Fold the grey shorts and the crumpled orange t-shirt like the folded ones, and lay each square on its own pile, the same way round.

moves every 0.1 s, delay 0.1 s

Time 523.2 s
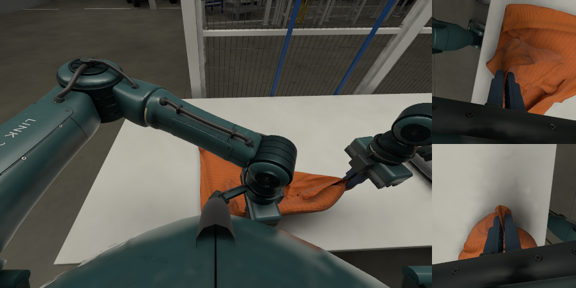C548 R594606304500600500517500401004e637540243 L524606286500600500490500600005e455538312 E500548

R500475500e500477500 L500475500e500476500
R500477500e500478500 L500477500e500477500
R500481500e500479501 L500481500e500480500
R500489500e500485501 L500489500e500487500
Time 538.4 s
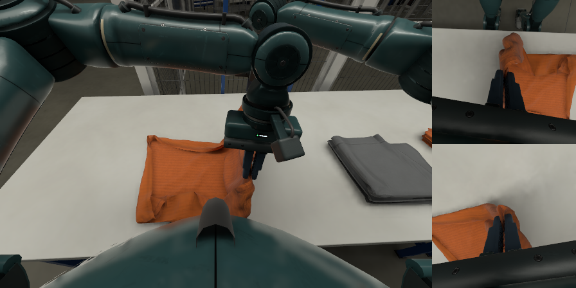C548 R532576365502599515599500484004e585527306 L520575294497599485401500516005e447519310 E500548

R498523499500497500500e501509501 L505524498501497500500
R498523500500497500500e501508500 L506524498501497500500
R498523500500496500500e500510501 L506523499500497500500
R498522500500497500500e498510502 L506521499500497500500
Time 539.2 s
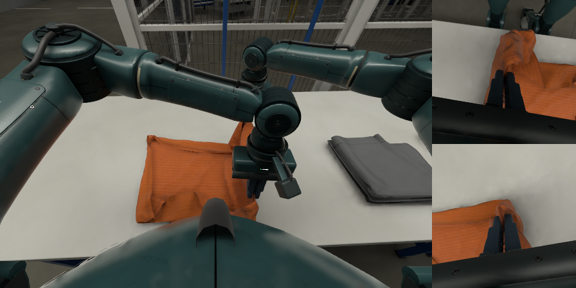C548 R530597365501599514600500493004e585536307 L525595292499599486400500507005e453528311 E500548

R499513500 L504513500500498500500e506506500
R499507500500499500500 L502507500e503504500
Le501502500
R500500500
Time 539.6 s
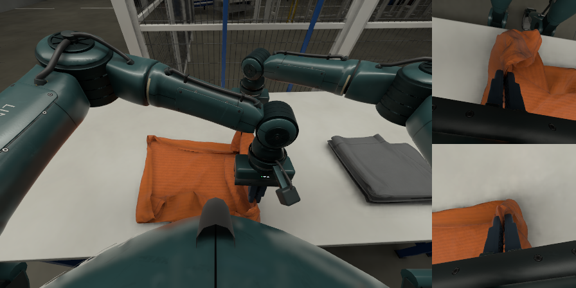C548 R530602365501599514600500495004e585538307 L526600292499599486400500504005e455530311 E500548

hold
hold
hold
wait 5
B500496500
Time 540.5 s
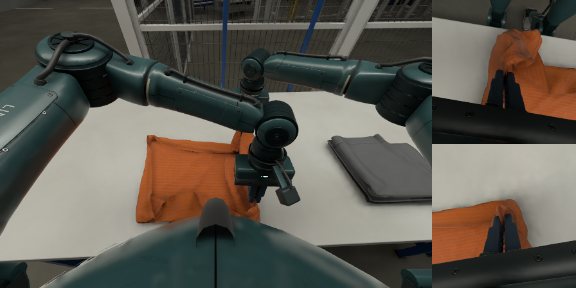C548 R530602365501599514600500495004e585538307 L526600292499599486400500504005e454530311 E500548

B500490500
B501484500
B501479500
B501474500
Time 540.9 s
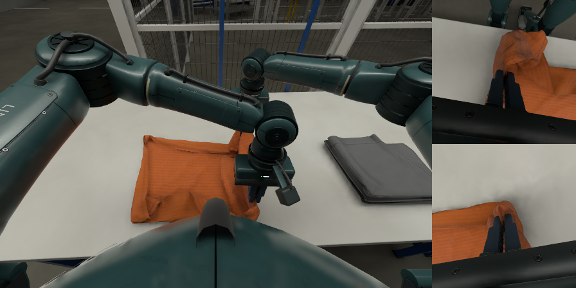C548 R530602365501599514600500495004e585538307 L526600292499599486400500504005e455530311 E500548

B501470500
L501500499 B501468500
B501466500
B501465500
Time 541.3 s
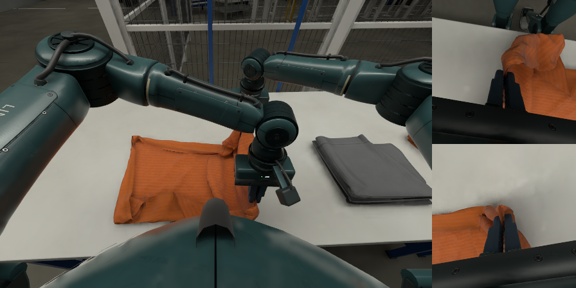C548 R530602365501599514600500495004e583538307 L526600292499599486400500504005e453530311 E500548

B501466500
B501468500
B501471500
B501475500
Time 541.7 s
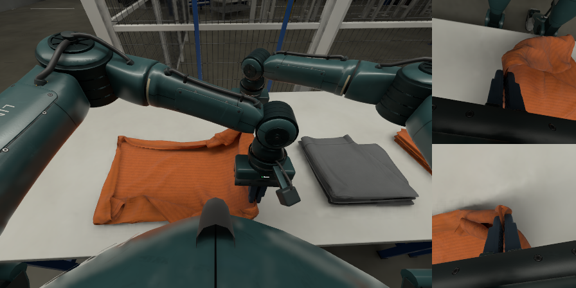C548 R530602365501599514600500495004e583538307 L526600292499599486400500504005e453530311 E500548

B501479500
B501484500
B500490500
B500496500
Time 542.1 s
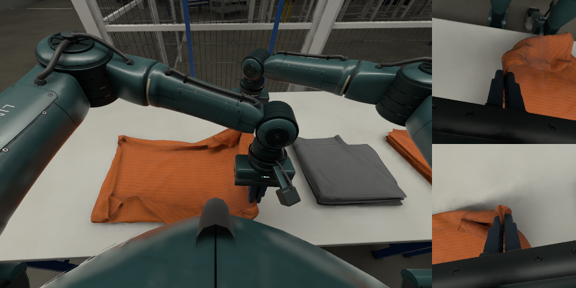C548 R530602365501599514600500495004e584538307 L526600292499599486400500504005e454530311 E500548

hold
hold
hold
hold
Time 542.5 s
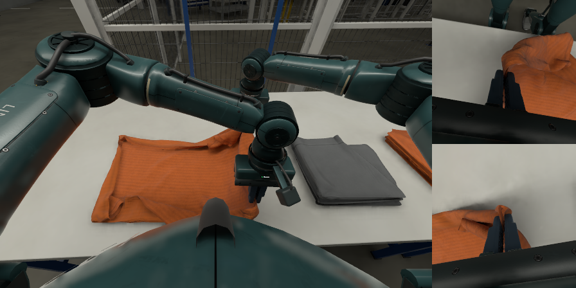C548 R530602365501599514600500495004e585538307 L526600292499599486400500504005e455530311 E500548

hold
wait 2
R501505499 L501505500
R502510499 L503510499
R503513499499499500500 L504513499
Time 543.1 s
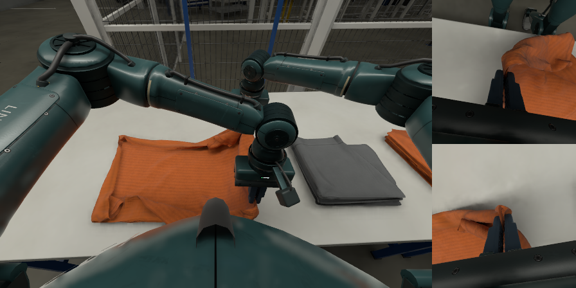C548 R530603364501599514600500495004e585539307 L527602292499599486400500504005e455530311 E500548

R503513499 L504513499501499500500
R503515499 L504515499
R504516499500499500500 L505517499
R504518500 L506518499
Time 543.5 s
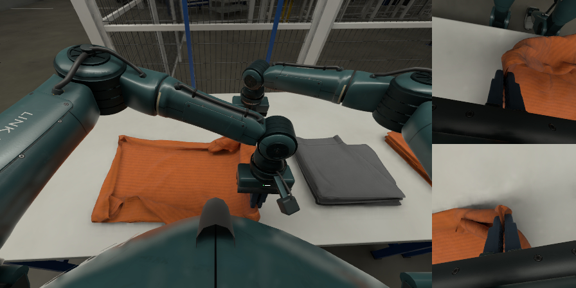C548 R531610364501599513600500496004e585542307 L529608292499599487400500503005e457534311 E500548

R504519500499499500500 L506519499501499500500
R504520499 L505519499
R503520499 L505519500
R504518500499499500500 L506518500501499500500
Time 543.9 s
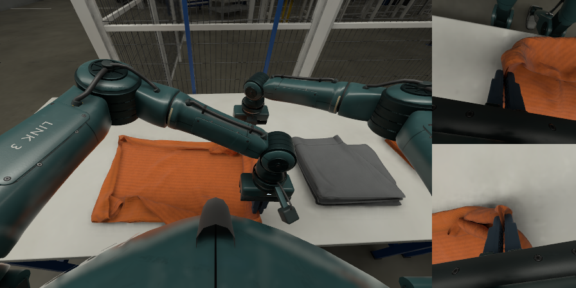C548 R533618364501599512600500497004e586546307 L531617291499599487400500503005e461539311 E500548

R504517500 L506517500e508506498
R503515500 L505515500501499499500
R503514500500499500500 L504514500
R502512501e497503501 L504512500
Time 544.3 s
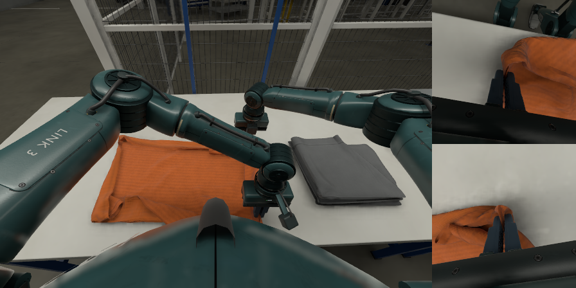C548 R535625364500599511600500498004e585550306 L533624291500599489400500501005e464542310 E500548

R502511500 L503511500501500500500
R502506500 L502506500
L501502500
R500500500
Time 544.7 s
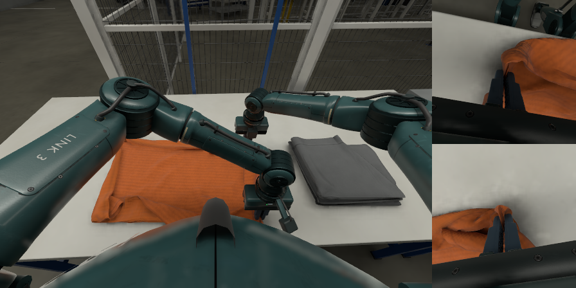C548 R535629364500599511600500499004e585552306 L535628291500599490400500501005e466545309 E500548

hold
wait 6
R500501500499500500510 L500501500500500500504
L501502500500500500509
R501502500
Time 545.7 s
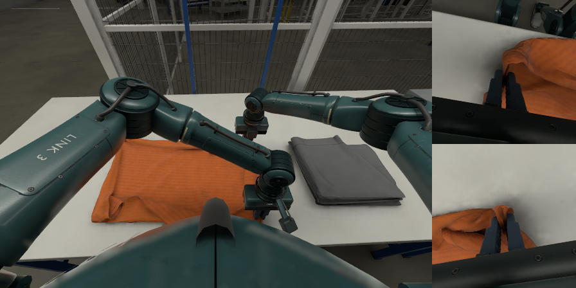C548 R536630364500599510600500499014e585552306 L535628291500599490400500501012e466545309 E500548

R502502500500500500507 L502501500500500500508
R503502500 L503502500
R504502500500500500508 L504502500500500500508
R504502500 L504502500
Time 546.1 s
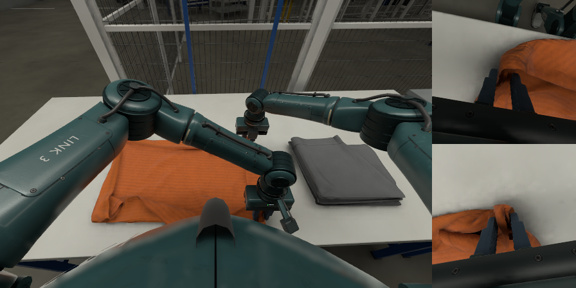C548 R536630364500599510600500499026e585552306 L536629291500599490400500501026e467546309 E500548

R506501500 L506501500
R513501500 L511501500
R520501500500500500504 L516501500500500500503
R519499500 L514499500
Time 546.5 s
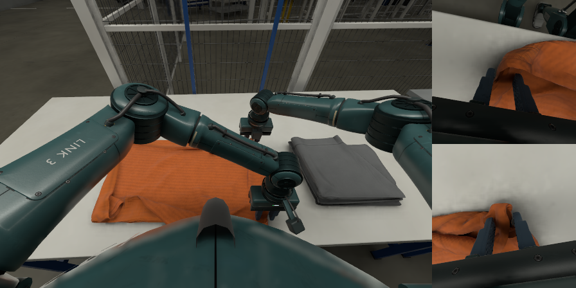C548 R541631364500599510600500499033e587553305 L540629291500599490400500501033e470547308 E500548

R513495500500500500503 L509495500500500500503
R507484500 L504485502
R504474500 L501475503
R502474500500501500500 L499474503500502500500
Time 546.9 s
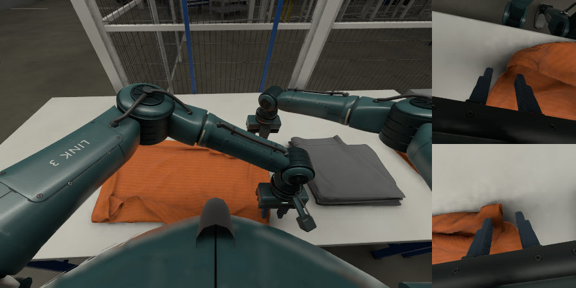C548 R546626364500599510600500499036e592551303 L543625292500599490400500501036e473547307 E500548

R500479500499503500500 L498477504501504500503e498484502
R500484499498504500500e500489501 L494480505501506500500e494483504
R500486498498505501503 L489482505501508500500
R499488496498506501500 L484483504502509500500
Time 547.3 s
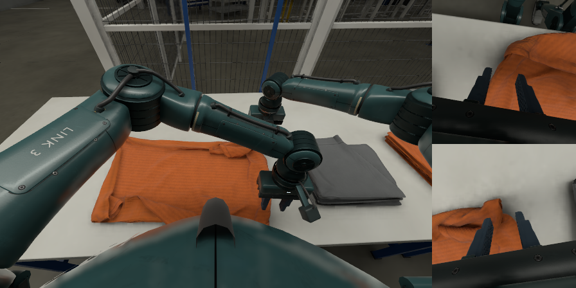C548 R546617363500600509600500494036e594546303 L541615294500600491400500508039e471540308 E500548

R499489496498507500500 L478484504502510500500
R499489496498507500500 L473484505502510499500
R499490495498507500500 L470484506502510499500
R500491494498507500500 L467486505502511500500
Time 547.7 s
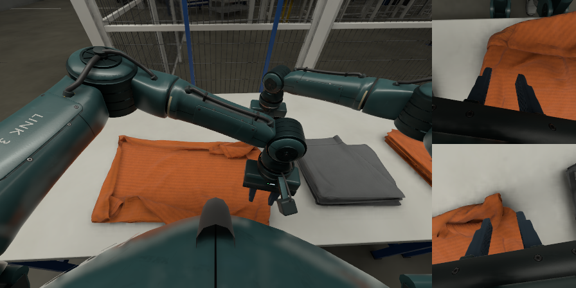C548 R546612362500600506599500484039e594544303 L531608296500600494403501523039e461534310 E500548

R499491494498507501500 L464487505501511500503
R499492494498507501500 L462489505501510500500
R499493494498507500503 L462491505502510500500e463488498
R499495494498507500500 L464493504502511500500e465489496
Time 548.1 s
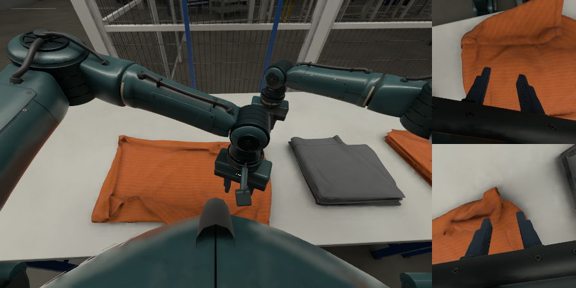C548 R546609359500600503597501474039e596542303 L517603298500600497407501537042e445529312 E500548

R500495494497507500500 L465495504502511500500e464494495
R500496495498507500500 L467498504501509500500e466497494
R500497495499507501500 L469500504500508500500e468498493
R500497495500507501500 L471500503500508500500e471497491
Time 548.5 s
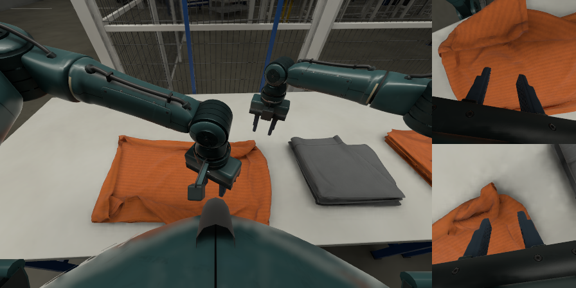C548 R545607356500600500593500463042e596541302 L500600300500600500415500553042e429526310 E500548

R500497495500507500500 L471500503500507501500e472498490
R501497496500507500500 L470500502500507501500
R501497496500507500500 L472500503500507500500
R501498495500507500500e503495499 L472501503500507500500
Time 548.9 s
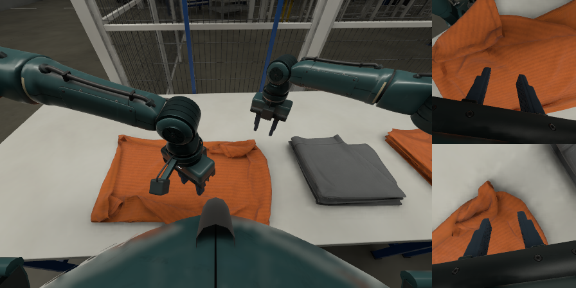C548 R546605354500600500588500453042e598540301 L487600301500600500422500562042e416525305 E500548

R501498495500507500500 L473501502500507500500
R501498496499507500500 L473501502500506500500
R501499496499506500500 L474500502500506501500
R500498496500506500500 L475500502500506501500
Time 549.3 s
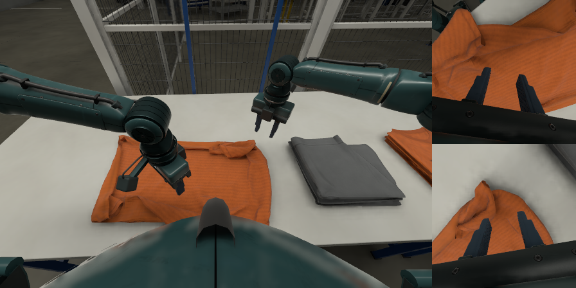C548 R546604352500600500583500444042e599539301 L475601303501600500428500570042e403526299 E500548

R501498496500506500500 L475501502500506500500
R501499496500505500500 L476501502500506500500
R501499496500505500500 L477501502500505501500
R502499497500506500500 L478501502500505501500
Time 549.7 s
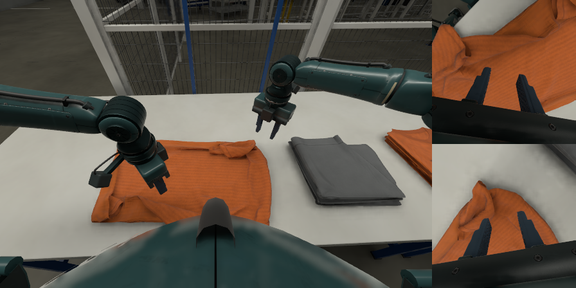C548 R546604351500600500577500437042e601539300 L464601304500600500435500576042e393527291 E500548

R502499497500505500500 L478501501500505500500
R501499497500505500500 L478502501500505500500
R501499496500505500500 L479502502500505500500e486500482
R501500496500505500500 L481501502500505500500
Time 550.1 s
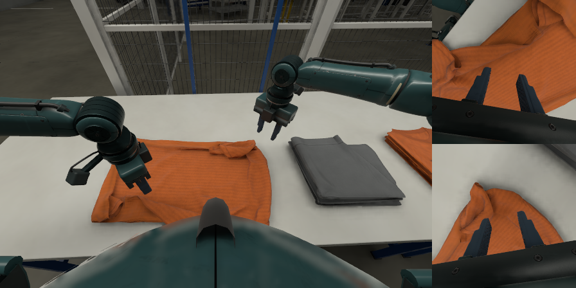C548 R547603349500600500572500430042e602539299 L454602304500600500441500581042e385529283 E500548

R501500497500504500500 L481501501500504500500
R501499498500504500500 L481502501500504500500
R502499497500504500500 L481502501500504501500
R502500497500504500500 L482502501500504501500
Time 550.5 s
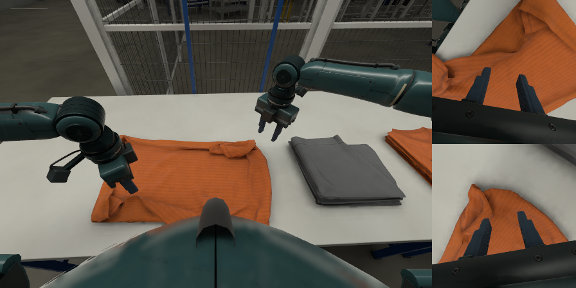C548 R547603348500600500567500426042e603538298 L446602305501600500447500585042e379530275 E500548

R501500497500504500500 L483502501500504500500
L490501501
L497500500
hold
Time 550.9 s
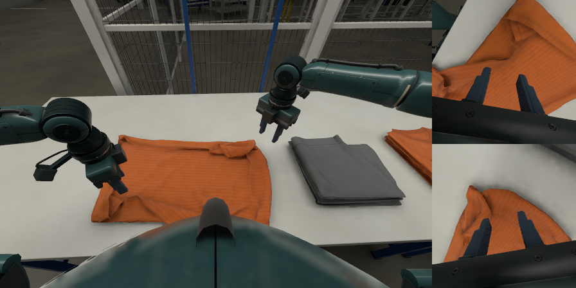C548 R548603347500600500564500423042e604538298 L440603305500600500451500587042e376532269 E500548

hold
hold
B499504500
B496509500
B494516500
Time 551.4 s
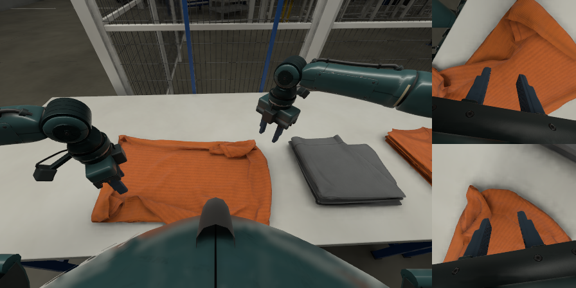C548 R548603347500600500564500423042e604538298 L440602305500600500451500587042e375532269 E500548

B492521500
B490526500
B488530500
B487533500
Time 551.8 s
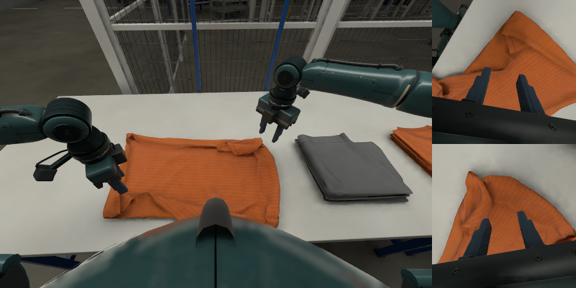C548 R548603347500600500564500423042e604538298 L440602305500600500451500587042e376532269 E500548

B487534500
B487534500
B487533500
B488530500
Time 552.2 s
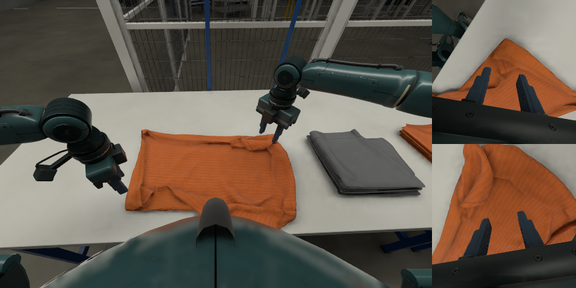C548 R548603347500600500564500423042e604538298 L440602305500600500451500587042e376532269 E500548

B490526500
B492522500
B493516500
B495511500
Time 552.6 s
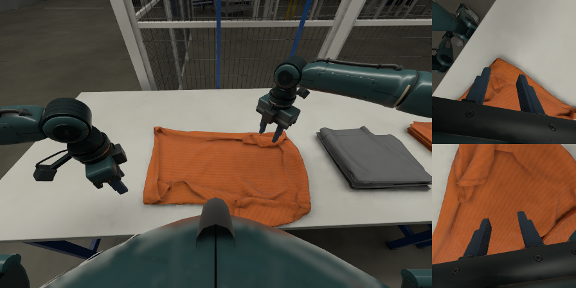C548 R548603347500600500564500423042e604538298 L440603305500600500451500587042e376532269 E500548

hold
hold
hold
hold
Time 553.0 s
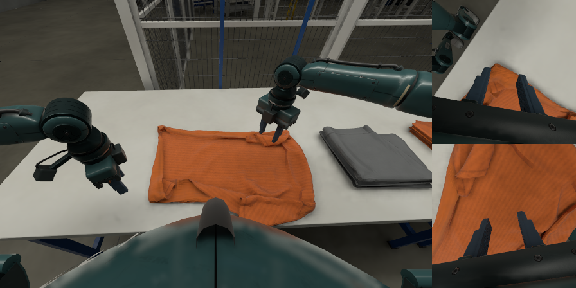C548 R548603347500600500564500423042e604538298 L440603305500600500451500587042e376532269 E500548

hold
hold
hold
R496501494500497500500 L504501503500496500500
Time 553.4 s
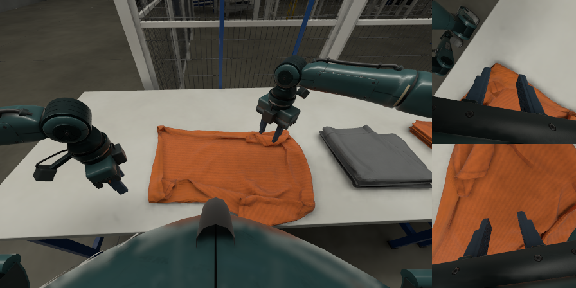C548 R548603347500600500564500423042e604538298 L440603305500600500451500587042e376532269 E500548

R492501489500494500500 L508503506500491500500
R490502486500492500500 L510504508500489500500
R490503485500491500500 L510504508500489500500
R490503483500491500500 L510504508500488500500
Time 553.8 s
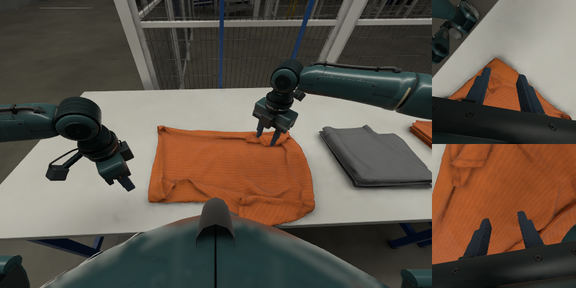C548 R544603342500600500571500429042e604539297 L443604308500600500440500580042e378531273 E500548

R489504482500491500500 L511504508500487500500
R488505481500489500500 L512505508500486500500
R488505480500488500500 L512506508500485500500
R488506478499488500500 L512506508500484500500
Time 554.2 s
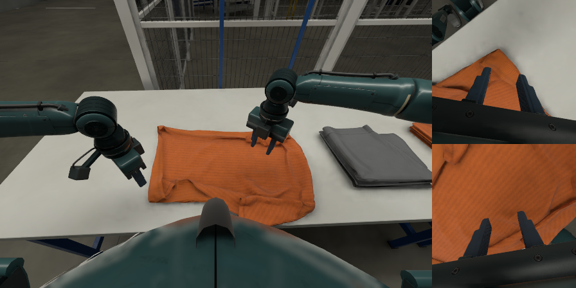C548 R539605334500600501581500442042e604539297 L448606311500600500425500566042e382531280 E500548

R487507476499488500500 L512507507500483500500e511499514
R487507476500487500500 L511508507500482500500
R487507475500487500500e495500503 L511507506500482500500
R488508475500487500500 L511507504500484500500
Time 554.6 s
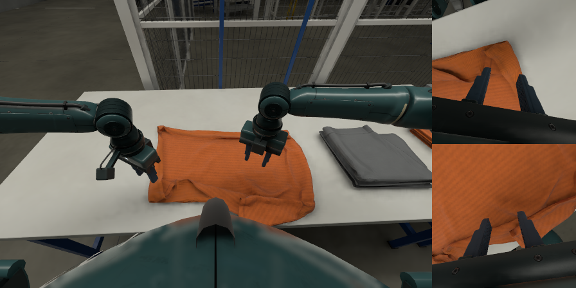C548 R534608323500600500591500458042e603541298 L454609315500600500410500543042e387532286 E500548

R489508476500487500500 L510507503501486500500
R490509477500488500500 L509508502501488500500
R491509478500489500500 L508508502500489500500
R492509479500489500500 L507507501500489500500
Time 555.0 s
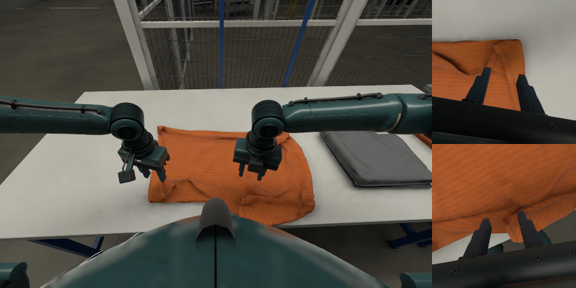C548 R529612313500600500597500476042e601542299 L458613316500600500403500524042e391534290 E500548

R493509480500490500500 L506506501500490500500
R493508482500491500500 L505506501500491500500
R494508484499492500500 L504506501500492500500
R495508484499493500500 L504506500500493500500
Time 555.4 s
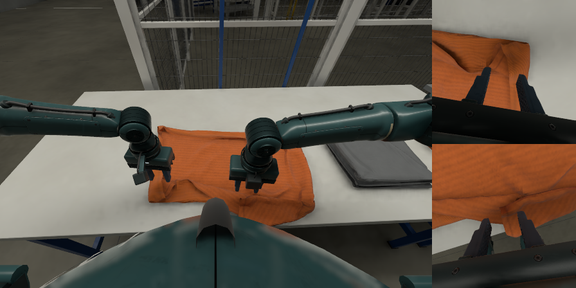C548 R525616305500600500600500491042e599545301 L460615316500600500400500509042e394536293 E500548

R496507486500494500500 L503505500500494500500
R497504492500496500500 L502503500500496500500
hold
R500500500
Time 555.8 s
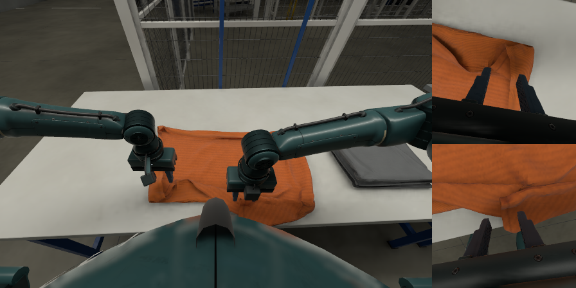C548 R524618300500600500600500499042e597547301 L462617316500600500400500501042e395537294 E500548

hold
hold
hold
R501500500
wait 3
R500504502 L502505500
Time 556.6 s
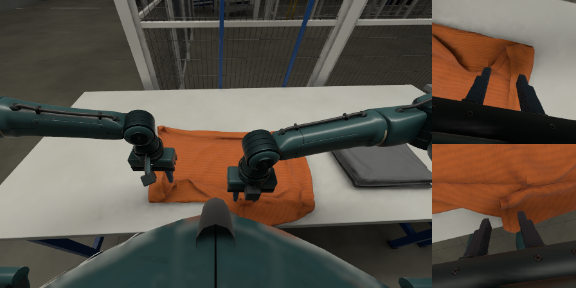C548 R524618300500600500600500499042e597547301 L462617316500600500400500501042e395537294 E500548

R500509503500500500497 L504510501500500500497
R500512503 L506513502e506502506
R500514503 L506514502
R500516502 L505516501
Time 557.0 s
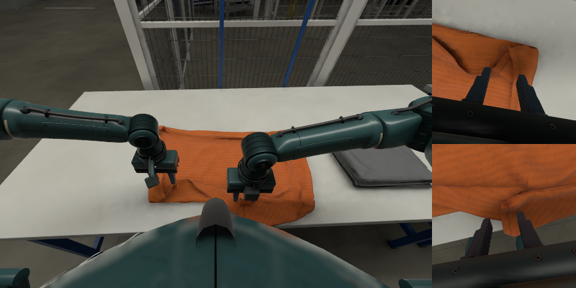C548 R524621301500600500600500499039e597549301 L463620317500600500400500501042e397538296 E500548

R500516501 L503518500
R500515501 L502518500
R500515501e497504501 L502516500
R501513500 L501514500
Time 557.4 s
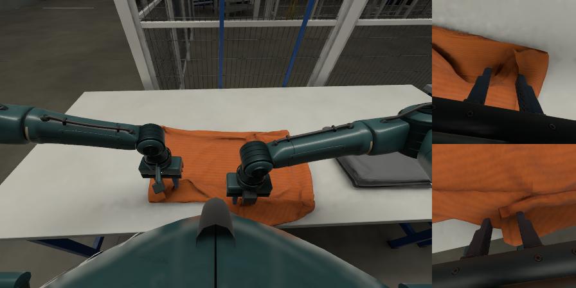C548 R524628301500600500600500499039e596553301 L465629317500600499400500501039e400542298 E500548

R501510500 L500512500
L500506500501500500497
L500502499500500500509
R500500499
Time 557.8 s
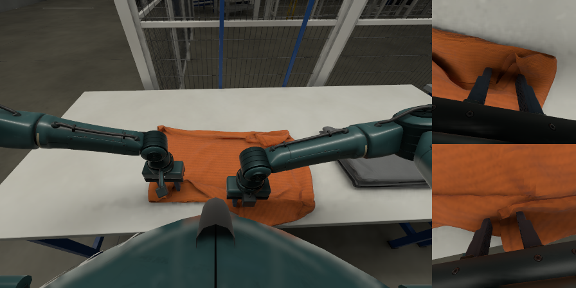C548 R525633302500600500600500499039e596554301 L465633317499600500400499501037e401545298 E500548

hold
L500500500
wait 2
R500500500500500500491 L499500500500500499490
R501500500500500500484 L499500500500500499490
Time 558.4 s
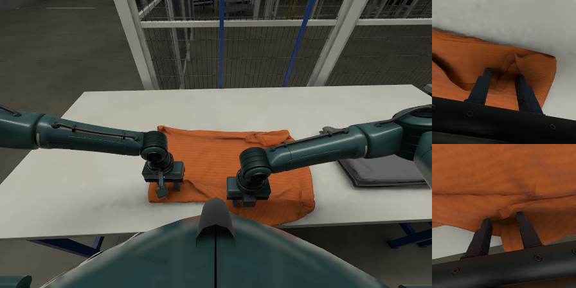C548 R525633301500600500600500499039e596554301 L465633317499600500400500501038e401545298 E500548

L499500500500500500490
R501500501500500500490 L499501500500500500490
R502500501 L498501500
R502500500500500500491 L498500500500500500491
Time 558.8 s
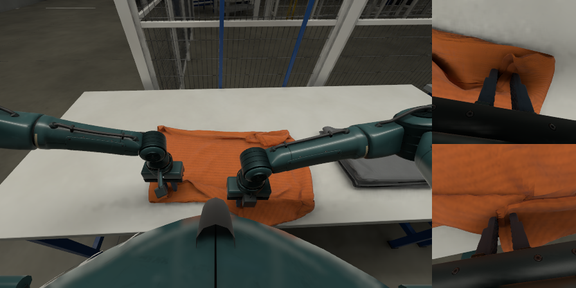C548 R525633301500600500600500499018e596554301 L465633317500600500400500501018e400545298 E500548

R501500500500500500491 L499500500500500500491
R501500500500500500497 L499500500500500500497
R502500500
R502500500500500500495 L498500500500500500495
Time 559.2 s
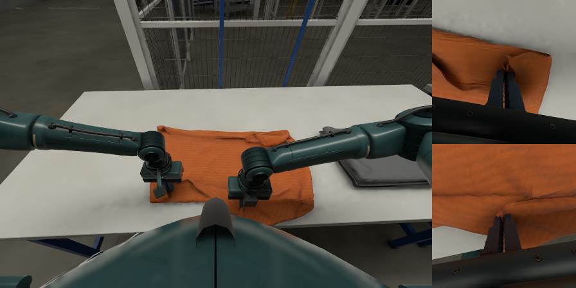C548 R525633301500600500600500499004e597553301 L464633317500600500400500501004e400545297 E500548

hold
R501500500
L499500500
hold
